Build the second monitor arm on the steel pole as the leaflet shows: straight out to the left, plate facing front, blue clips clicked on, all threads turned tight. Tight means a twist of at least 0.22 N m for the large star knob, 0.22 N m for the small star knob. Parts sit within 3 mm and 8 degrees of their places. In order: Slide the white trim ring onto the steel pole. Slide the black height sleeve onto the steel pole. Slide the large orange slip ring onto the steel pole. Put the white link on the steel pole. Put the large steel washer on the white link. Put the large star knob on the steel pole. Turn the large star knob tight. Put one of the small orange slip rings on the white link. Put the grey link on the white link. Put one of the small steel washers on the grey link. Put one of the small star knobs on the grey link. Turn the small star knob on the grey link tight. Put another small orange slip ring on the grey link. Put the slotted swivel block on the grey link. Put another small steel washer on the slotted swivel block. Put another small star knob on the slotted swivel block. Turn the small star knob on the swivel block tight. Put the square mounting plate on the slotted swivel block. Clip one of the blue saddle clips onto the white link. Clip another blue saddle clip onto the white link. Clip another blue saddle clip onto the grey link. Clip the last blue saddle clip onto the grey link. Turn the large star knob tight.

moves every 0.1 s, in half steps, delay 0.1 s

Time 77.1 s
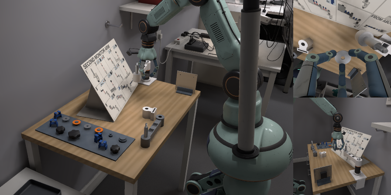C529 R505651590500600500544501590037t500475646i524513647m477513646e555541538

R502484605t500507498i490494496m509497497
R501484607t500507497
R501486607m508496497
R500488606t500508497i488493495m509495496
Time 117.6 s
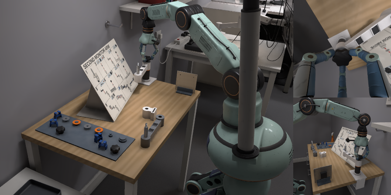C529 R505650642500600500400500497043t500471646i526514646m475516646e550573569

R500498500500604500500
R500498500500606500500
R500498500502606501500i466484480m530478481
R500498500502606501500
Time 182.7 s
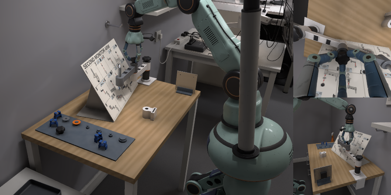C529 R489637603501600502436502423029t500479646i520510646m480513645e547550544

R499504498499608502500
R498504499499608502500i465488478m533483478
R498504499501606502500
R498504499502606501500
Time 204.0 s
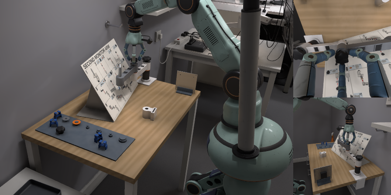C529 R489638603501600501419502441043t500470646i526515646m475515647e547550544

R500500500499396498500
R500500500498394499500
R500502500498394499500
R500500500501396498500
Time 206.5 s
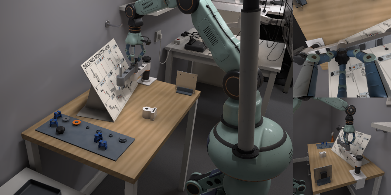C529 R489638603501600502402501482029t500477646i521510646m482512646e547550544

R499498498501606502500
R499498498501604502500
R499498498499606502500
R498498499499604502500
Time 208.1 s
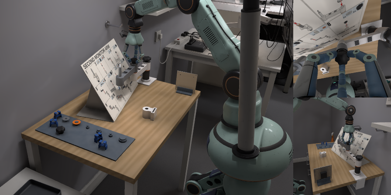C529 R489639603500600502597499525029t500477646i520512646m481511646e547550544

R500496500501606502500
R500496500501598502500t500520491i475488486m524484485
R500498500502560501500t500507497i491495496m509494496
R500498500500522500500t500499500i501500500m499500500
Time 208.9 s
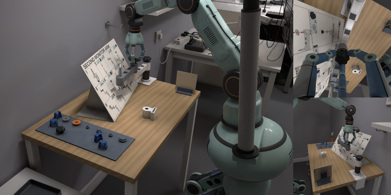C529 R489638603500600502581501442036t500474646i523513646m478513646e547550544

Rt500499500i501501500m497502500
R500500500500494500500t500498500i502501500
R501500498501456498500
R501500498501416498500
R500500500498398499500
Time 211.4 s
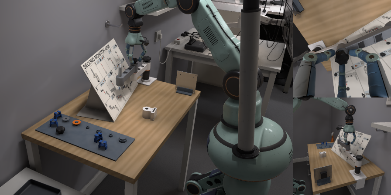C529 R489638603501600502406501466042t500471646i525514646m475515647e547550544

R500500500498396499500
R500500500498394499500
R500500500501394498500
R500500500501396498500
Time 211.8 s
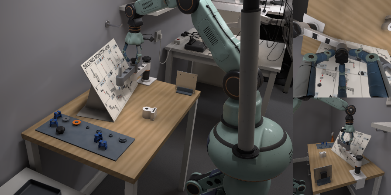C529 R489638603501600501459501409042t500471646i525514646m475515647e547550544

R500500500498402499500t500504500i496498500m504497500
R500502500498438499500
R500502500500478500500m504498500
Rt500504500i496498500m504498500
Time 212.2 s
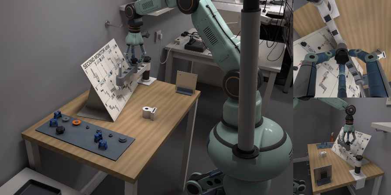C529 R489638603501600501523501403036t500474646i523513646m477513647e547550544

Rt500499500m504498500
Ri501500500m502499500
Rt500510496i488493494m512493494
R500502500500508500500t500521491i476486486m525486485
R502500501500544500500t500521491i474486485m526485484
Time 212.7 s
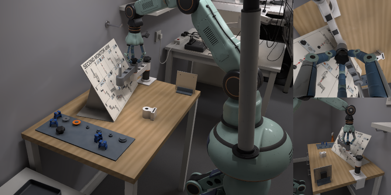C529 R489638603501600502524501403032t500475646i521512646m480511647e547550544

R502500501502584501500t500518492i476487487m523486486
R500500500502602501500t500519491i476487486m523486485
R500500500501606502500t500521490i473485484m527484483
R500500500501608502500t500524488i471484481m529483480
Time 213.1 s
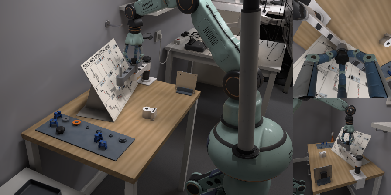C529 R489639603501600502472502404029t500477646i520511646m481511646e547550544

R500498500499606502500t500525487i469483479m531481478
R500498500499604502500
R500500500501606502500
R501498498502606501500m531482478
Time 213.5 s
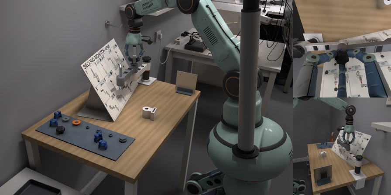C529 R489639603501600502411501454029t500477646i520511645m482511646e547550544

R501498498499606502500
R500500500499608502500
R499498498501606502500
R499498498502606501500
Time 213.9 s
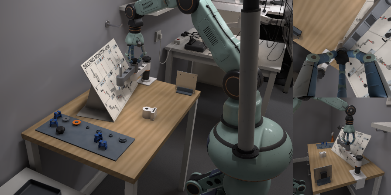C529 R489639603501600501409500541028t500477646i520511645m482511646e547550544

R499498498501608502500
R499498498501606502500
R499498498501600502500
R499498498500564500500
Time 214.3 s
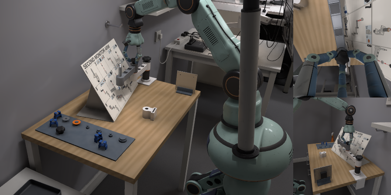C529 R489639603501600502457499590028t500477645i520511645m482512646e547550544

R499498498500522500500
hold
hold
R499498498500526500500
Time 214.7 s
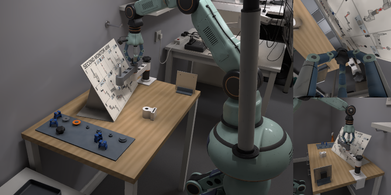C529 R489639603501600502484498599028t500478645i520511645m482512646e547550544

R499498498499554502500
R499498498501562502500i468483479m531480478
R499498498502558501500
R499498498500538500500
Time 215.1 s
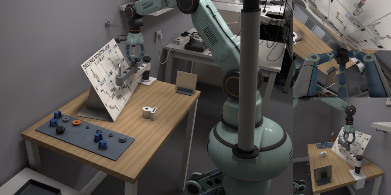C529 R489639603500600502516498599028t500478645i520511646m482512646e547550544

hold
hold
hold
hold
R500498500500526500500
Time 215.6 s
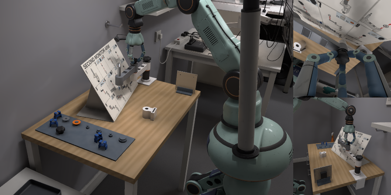C529 R489639603501600501532498595028t500478645i519512646m481512646e547550544

R500498500502554501500
R501498498502564501500
R501498498500562500500
R500498500500540500500
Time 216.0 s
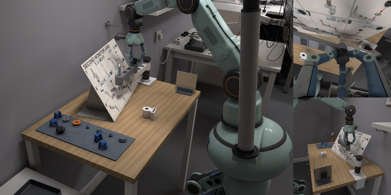C529 R489639603501600502560498580028t500478645i520512646m482512646e547550544

hold
Ri467484478m530480477
hold
hold
hold
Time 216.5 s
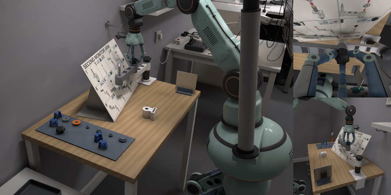C529 R489639603501600502573498569028t500478645i520512646m482512646e547550544

hold
R501498498
R501496498
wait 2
R501498498500528500500
R500498500501554502500
R500496500501562502500
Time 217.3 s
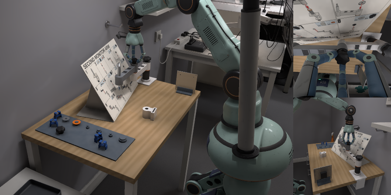C529 R489639603501600502585499553028t500478645i520512646m482512646e547550544

R501496498500560500500
R500498500500538500500
Ri466486478m529479478
hold
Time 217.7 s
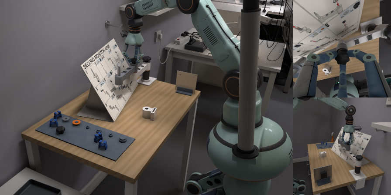C529 R489639603501600502596499528029t500478645i521511646m483513646e547550544

hold
R501496498500502500500
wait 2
R502498501500524500500
R502498501500548500500i465487478m528478478
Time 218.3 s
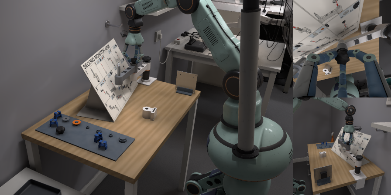C529 R489639603501600502598499521029t500478645i521511646m483512646e547550544

R501496498500558500500
R501498498500554500500
R502498499500534500500
hold
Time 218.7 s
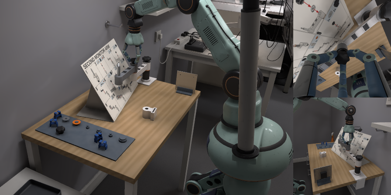C529 R489639603501600502599499488029t500478645i521510646m483513646e547550544

R502498501500504500500i464489477m526476478
hold
hold
R502498501500542500500i463490477
R502498501502576501500
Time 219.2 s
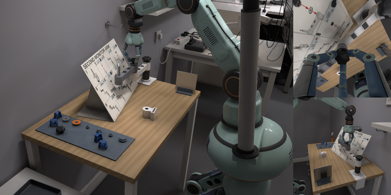C529 R489639603501600502599500486029t500478645i521510646m483513646e547550544

R502498501502556501500
R502496499500522500500t500525487i462492477m525473479
hold
Ri461493477m524471478
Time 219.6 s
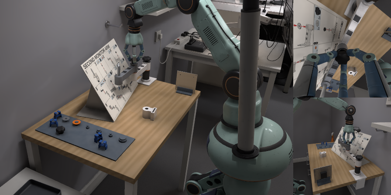C529 R488639603501600502588500453029t500477646i522509646m484515646e547550544

hold
R502498499i461494477m524470478
hold
hold
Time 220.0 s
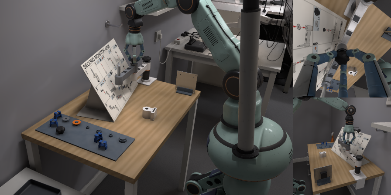C529 R489639603501600502588500452029t500477646i520509646m483515646e547550544

Rt501519491i470493483m523477483
Rt500507497i490498496m508491496
Rt500499500i502501500m500501500
Rt500497500i503503500m498501500
Rt500496500i503504500m496502500
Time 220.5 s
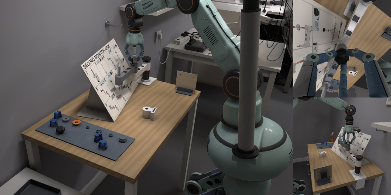C529 R489638603501600502587500451033t500475646i522508646m482516647e547550544

hold
hold
Ri502502500m497500500
R500500500500492500500i501502500m497499500
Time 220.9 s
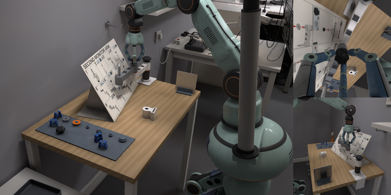C529 R489638603501600502587500451039t500472646i524511646m478518647e547550544

R500500500500456500500i501502501m497498500
R500500500498416499500t500499501i500502501
R500500500499396498500
R500500500501392498500i500501500m499499500
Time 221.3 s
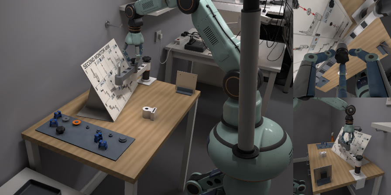C529 R489638603501600502600499492042t500471647i526514647m475516647e547550544

R500500500498394499500
R500500500498392499500
R500500500499394498500
R500500500501394498500
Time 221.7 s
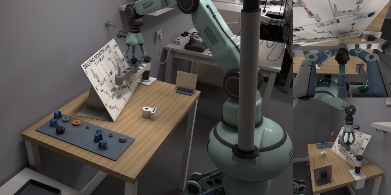C529 R489638603501600502567498574043t500471647i526515647m475515647e547550544

R500500500498394499500
R500500500498392499500
R500500500499392498500
R500500500501392498500
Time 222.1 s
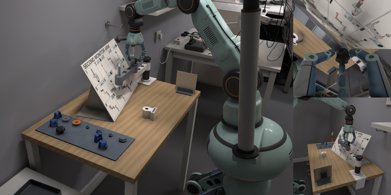C529 R489638603501600502503498600043t500471647i526515647m475515647e547550544

R500500500498394499500
R500500500498394499500
R499500502499392498500
R500500500501398498500
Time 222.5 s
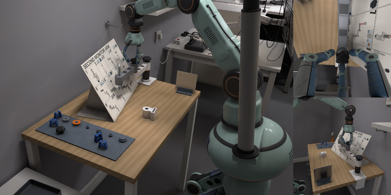C529 R489638603500600502429499571043t500471647i526515647m475515647e547550544

R500500500500438500500
hold
R500500500
Rt500506500i495497500m505497500
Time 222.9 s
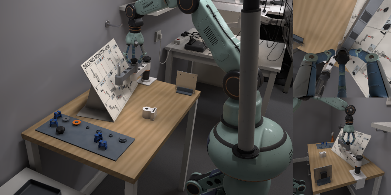C529 R489638603500600502408500540043t500471647i526515647m475515647e547550544

hold
Rt500506500i495497500m505497500
Rt500506500i495497500m501500500
Rt500506498i493496497m507496497
Rt500516492i480489489m521488489
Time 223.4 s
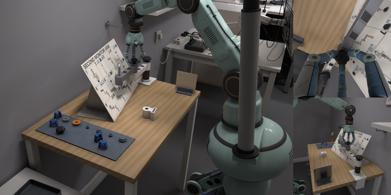C529 R489638603500600502408500540033t500477648i521512647m478513647e548550544

Rt500520489i475486484m527484484
Ri476486486
Ri476487486
hold
Rt500518491
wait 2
R500500500500532500500
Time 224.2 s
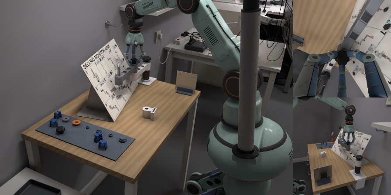C529 R489638603500600502408500540030t500478646i520511646m479512647e547550544

R500500500500562500500
R500498500500546500500i475490486m525484485
Rt500520490i470492484m525479483
Rt500523488i466492480m526476480
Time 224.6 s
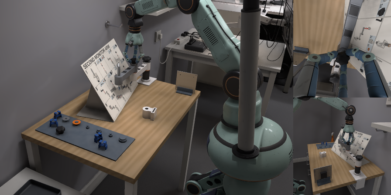C529 R489638603501600502424499565029t500479646i522506646m482516646e547550544

Rt500525486i463491477m529474477
Ri462491477m529473477
Ri462492477
Ri462493477m528472476
hold
R500498500500502500500
R502498501500504500500t500523487i461494477m528473477
R502498501500506500500
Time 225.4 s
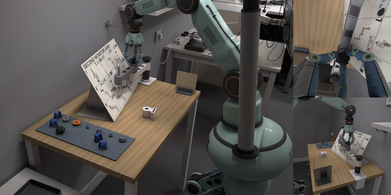C529 R489638603501600502424499565028t500480645i522507646m481514646e547550544

hold
hold
Ri461494476m528472476
hold
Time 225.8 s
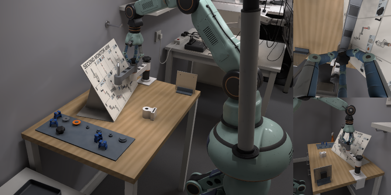C529 R489638603501600502425499566028t500480645i521509646m480514646e547550544

hold
Ri465488477m530474476
hold
hold
Ri465486477m530475476
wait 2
Rt500513495i481492491m517487491
Rt500501500i499500500m501500500
Rt500498500i501501500m498501500
Rt500496500i502502500m496501500
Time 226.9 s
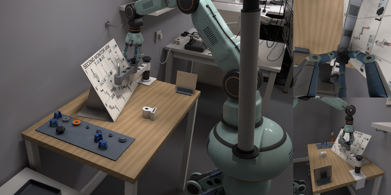C529 R489638603501600502425499566030t500479646i519514646m480513647e547550544

Rt500496499i502502499m496501499
Rm497501500
hold
Rt500499500
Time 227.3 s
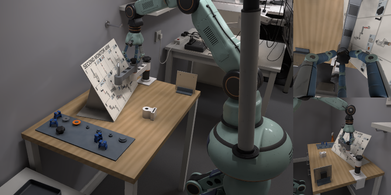C529 R489638603501600502426499567039t500474645i522516646m475515646e547550544

Rt500498501i502499501
Rt500497501
Ri502499501
hold
Ri501499500
hold
hold
R498502499
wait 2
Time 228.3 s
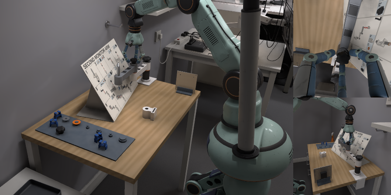C529 R489638603501600502426499567042t500471646i525515647m475515647e547550544

hold
R500480500
R497458495t500498500i501500500m499500500
R488450478
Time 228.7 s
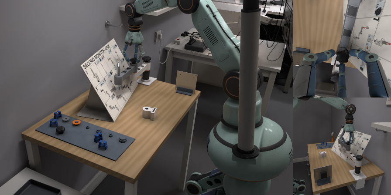C529 R488634602501600502426499567043t500471646i525515647m475515647e548549543

R476448455
R463450437
R452454423
R449464414
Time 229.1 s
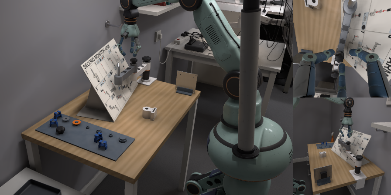C529 R482624592501600502426499567044t500469646i526515647m474515647e548546538

R449476412
R450492410498502499500
R450504408
R451514406498502501500
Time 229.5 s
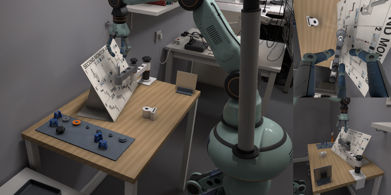C529 R471620572501600502426499568044t500469646i526515647m474515647e546544530

R455522407499504502500
R459528408
R460530409498502501500
R462536405
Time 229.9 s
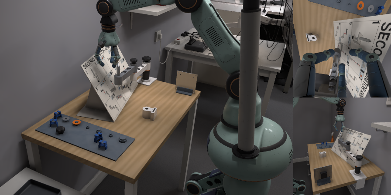C529 R460626549500600502428499569044t500469646i526515647m474515647e540545522

R463538408498502501500
R462542411
R463546416500502500500
R460550417500502500500
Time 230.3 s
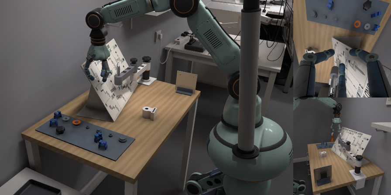C529 R453634532500600501429500570044t500469646i526515647m474515647e536548517

R455558422498504501500
R450566437
R447574453
R444580477
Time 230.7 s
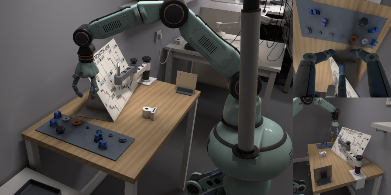C529 R443647516500600500430500572044t500469646i526515647m474515647e526556511

R442586499
R448584520
R458580527
R473564521
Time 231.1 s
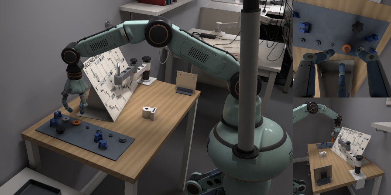C529 R431666516501600500430500572044t500469646i526515647m474515647e514574511

R488550513
R496534507
R499520504
R499510502
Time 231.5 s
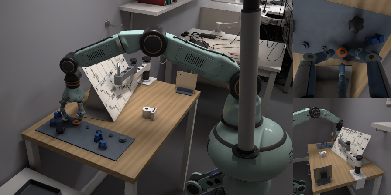C529 R428676519500600500430500571044t500469646i526515647m474515647e510584512

hold
hold
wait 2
R500510500500502500500
R502520499
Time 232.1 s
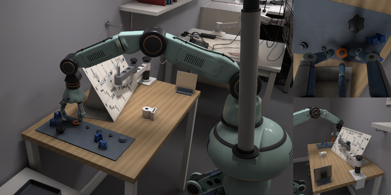C529 R428676519500600500430500572044t500469646i526515647m474515647e510585512

R502522499
R500518500
R500516500
R500512500
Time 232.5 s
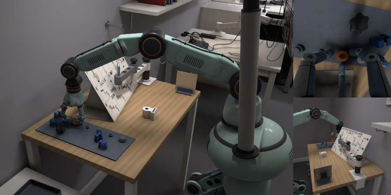C529 R429681519500600500431500572044t500469646i526515647m474515647e509586512

R500508500
hold
hold
Rt500504501i495497500m505498500
hold
